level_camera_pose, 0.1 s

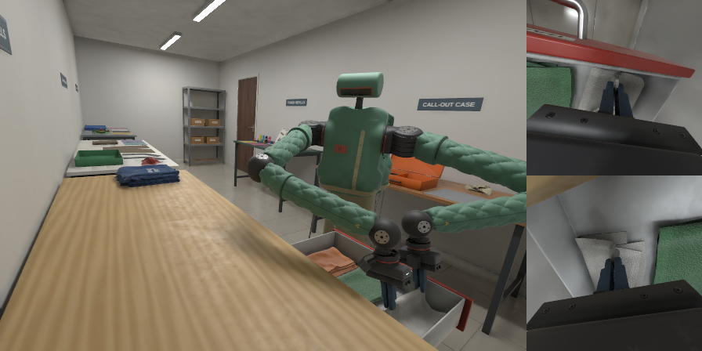R 398 512 607, 14 97 -21, -54 25 81, 4. L 541 512 690, 13 97 -20, 54 -24 -81, 5. Base. Camera 1264, 1 24 97, 100 -6 0
R600628402514597479446525581004 L635628423513597480554476419005 B500500500

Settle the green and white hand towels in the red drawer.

R600627401513597480446524581000 L636627422513597480554476419000
